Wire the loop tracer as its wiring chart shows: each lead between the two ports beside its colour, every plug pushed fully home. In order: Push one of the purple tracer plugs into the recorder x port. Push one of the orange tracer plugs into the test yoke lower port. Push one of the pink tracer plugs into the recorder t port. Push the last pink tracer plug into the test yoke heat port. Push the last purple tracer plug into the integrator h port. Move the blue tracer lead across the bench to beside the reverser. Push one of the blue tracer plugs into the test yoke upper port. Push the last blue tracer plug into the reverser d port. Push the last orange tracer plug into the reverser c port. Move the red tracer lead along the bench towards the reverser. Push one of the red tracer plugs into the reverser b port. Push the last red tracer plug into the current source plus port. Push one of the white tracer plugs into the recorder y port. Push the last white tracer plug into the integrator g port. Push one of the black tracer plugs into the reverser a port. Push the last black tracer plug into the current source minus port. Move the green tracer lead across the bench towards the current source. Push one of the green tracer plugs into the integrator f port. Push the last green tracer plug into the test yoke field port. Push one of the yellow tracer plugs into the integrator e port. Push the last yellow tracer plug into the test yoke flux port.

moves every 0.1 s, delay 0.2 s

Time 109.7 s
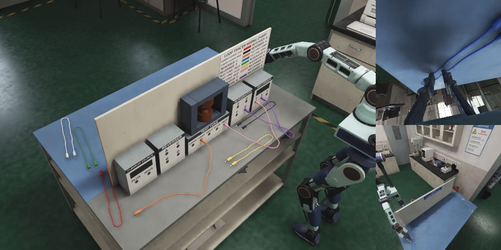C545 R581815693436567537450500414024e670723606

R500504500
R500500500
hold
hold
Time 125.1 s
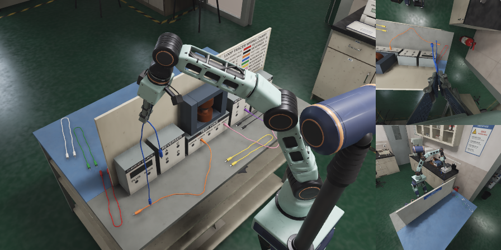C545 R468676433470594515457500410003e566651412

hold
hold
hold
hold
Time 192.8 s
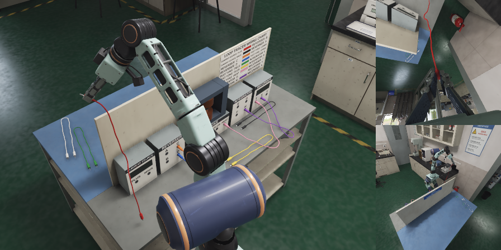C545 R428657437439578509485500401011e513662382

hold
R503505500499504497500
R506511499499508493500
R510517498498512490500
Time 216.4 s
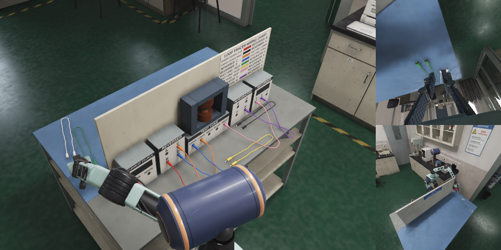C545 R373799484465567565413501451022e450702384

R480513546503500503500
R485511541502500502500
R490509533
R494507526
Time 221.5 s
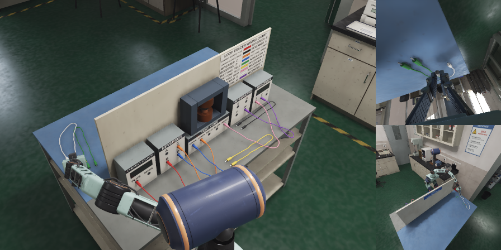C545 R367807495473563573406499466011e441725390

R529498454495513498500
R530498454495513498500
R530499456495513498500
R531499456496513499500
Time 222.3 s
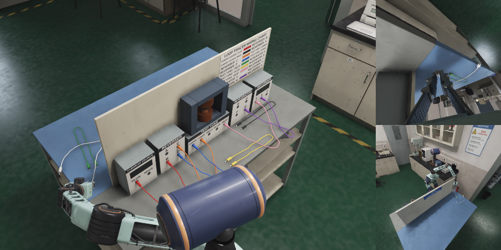C545 R392805456501572569400499503011e444709357

R535500459494513500500
R536501460494513501500e517480486
R537501460494514501500e517480489
R537501462495515500500
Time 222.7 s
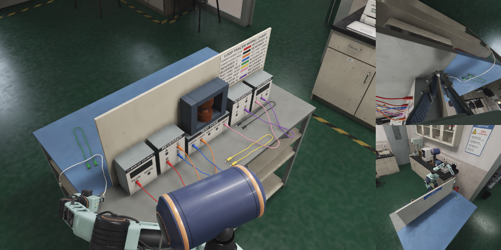C545 R407805438513577563402499521011e450702346

R537502463498517499500
R532503467503518497500
R527504472508520494500
R521506479511519492500
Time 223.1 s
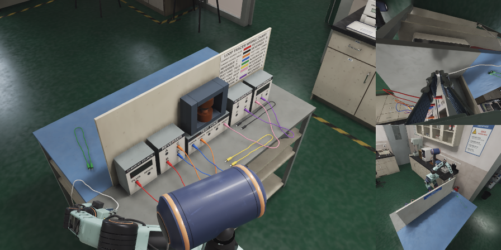C545 R423806422525580555410499543011e457695340

R515508485512517491500
R511512490510514491500
R508518493507511493500
R506519496505507495500
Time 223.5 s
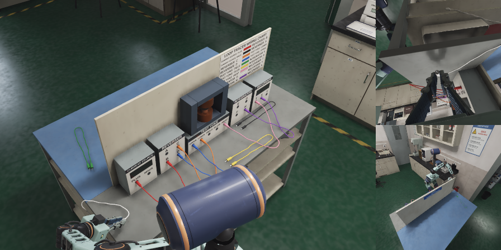C545 R431808413548566557424499565011e453707330

R503517498
R500511499
hold
R500501500
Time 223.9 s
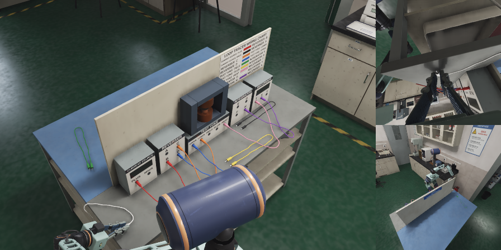C545 R433816412557559557430500571011e447720329

hold
hold
hold
hold
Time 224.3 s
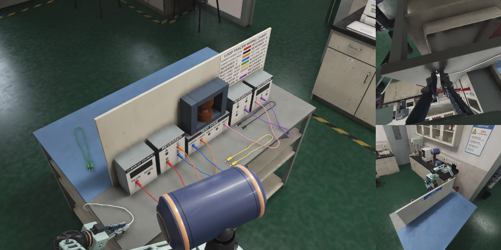C545 R433816412557560557429500571011e447720329

hold
hold
hold
hold
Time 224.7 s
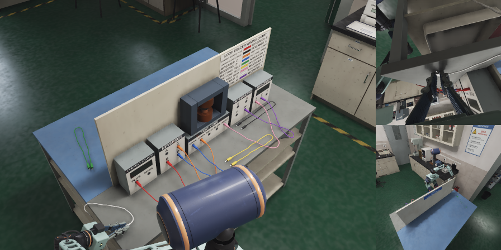C545 R433816412557560557429500571011e447720329

hold
hold
hold
hold
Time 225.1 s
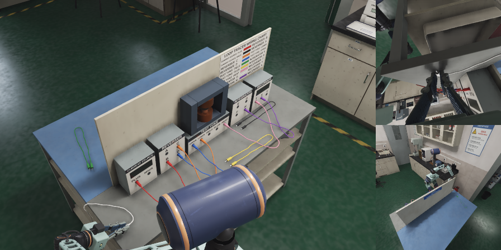C545 R433816412557560557429500571011e447720329

hold
hold
hold
hold
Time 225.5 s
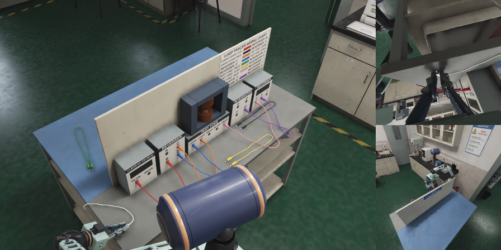C545 R433816412557560557429500571011e447720329

hold
hold
hold
hold
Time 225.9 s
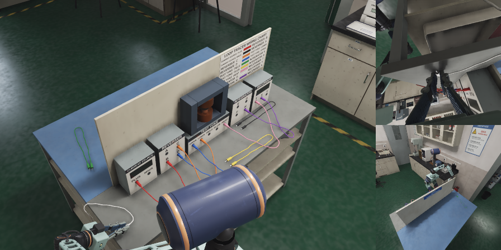C545 R433816412557560557429500571011e447720329

hold
hold
hold
hold
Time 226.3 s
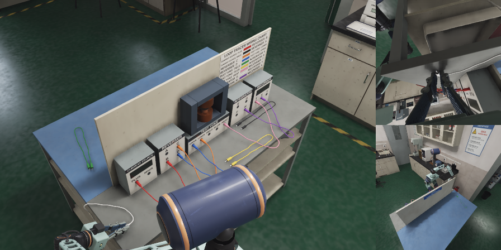C545 R433816412557560557429500571011e447720329

hold
hold
hold
hold
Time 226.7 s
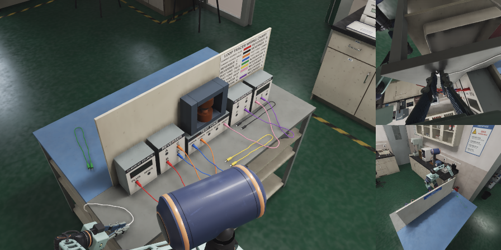C545 R433816412557560557429500571011e447720329

hold
hold
hold
hold
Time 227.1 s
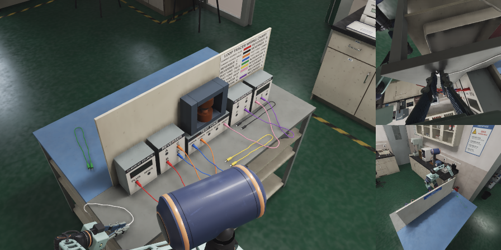C545 R433816412557560557429500571011e447720329

hold
hold
hold
hold
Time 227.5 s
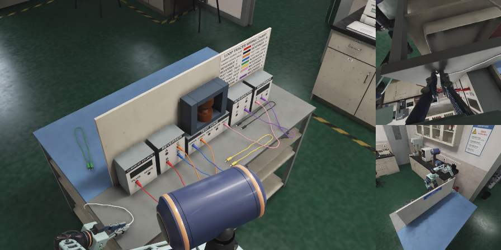C545 R433816412557560557429500571011e447720329

hold
hold
hold
hold
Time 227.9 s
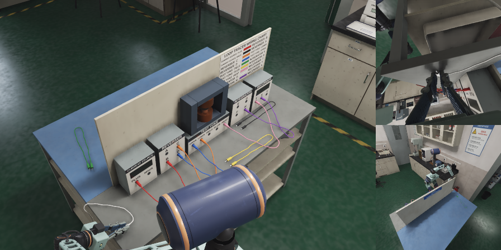C545 R433816412557560557429500571011e447720329

hold
R500498500
R500492500e500491501
R500483500e500483501
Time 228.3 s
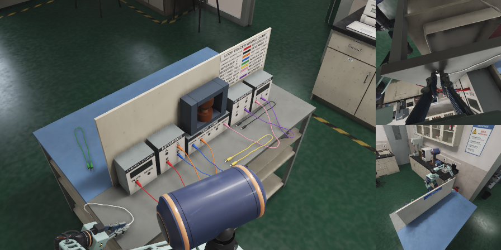C545 R433816412557560557429500571011e447720329

R500477500e501478500
R500477500e501479500
R500479500e500481500
R500482500e499482500
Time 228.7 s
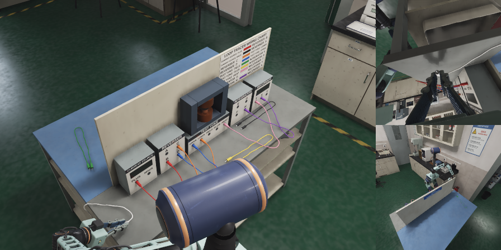C545 R433808412556560557429500571011e448714329

R500481500e499481500
R500479500e500479500
R500480500e500480500
R500483500e499483500
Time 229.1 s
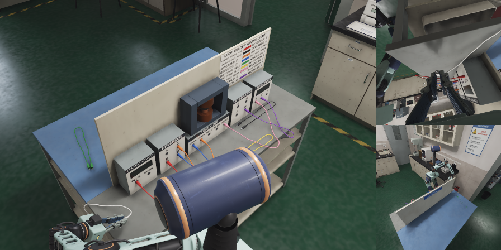C545 R433799412557560557429500571011e448705329

R500490500e498489500
hold
hold
hold
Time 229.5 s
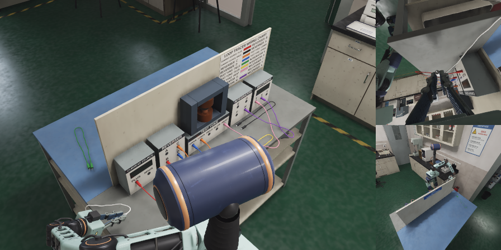C545 R433794412557560556429500571011e448698329

hold
hold
hold
hold
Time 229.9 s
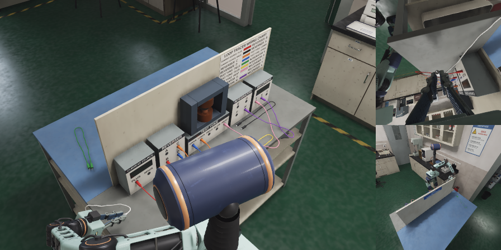C545 R433794412557560557429500571011e447698329

hold
hold
hold
hold
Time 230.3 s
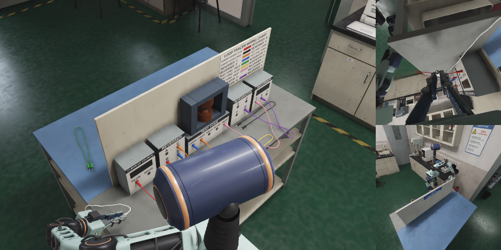C545 R433794412557560557429500571011e447698329

hold
hold
Re499496505
Re498488514
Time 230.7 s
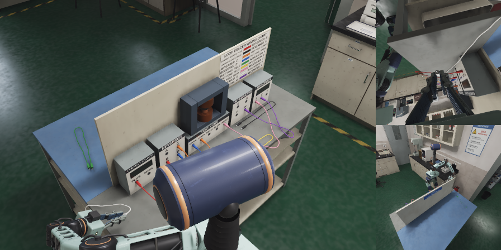C545 R433794412557560557429500571011e447698329

Re497482524
Re497480529
Re498482530
Re499484530
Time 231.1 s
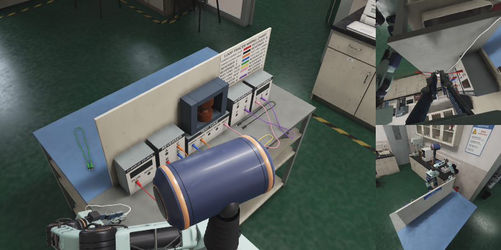C545 R433794412557560557429500571011e447693334

Re499486530
R500500500499501500500e499488531
Re500490532
Re500492533
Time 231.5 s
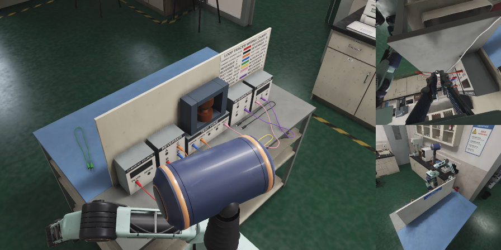C545 R433794412557560557429500571011e446686347

R500496500e502492523
R500491500e503492511
R500482500e507488503
R500470500e513481501
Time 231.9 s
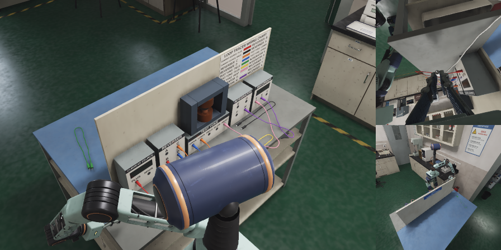C545 R433793412557560556430500571011e446682359

R499456500e519474500
R497447500500499500500e523470499
R493442499501496499500e525470498
R489439498501493499500
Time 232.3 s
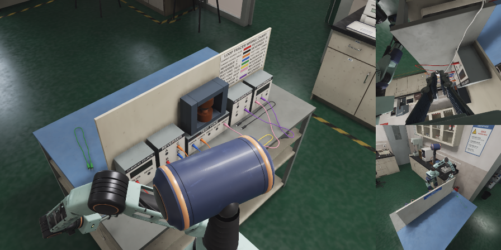C545 R433780412556561556430500571011e452674360

R482438497501491499500
R476437497501488499500
R471439498502486498500
R466439498502485498500
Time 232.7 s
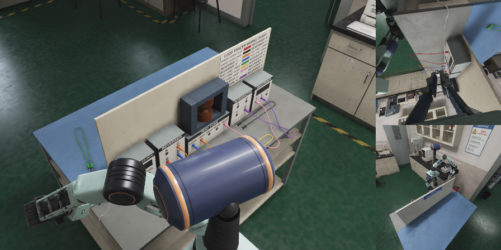C545 R428754411550561561423500564011e464661359

R461437497502484499500
R460437498502483499500
R462438499502482499500
R465439499503482499500
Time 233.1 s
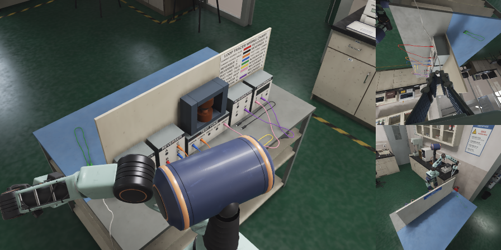C545 R412724410535559573410500543011e471655357

R470438499503482500500
R476439499503483500500
R483438500503484500500
R490437500503484500500
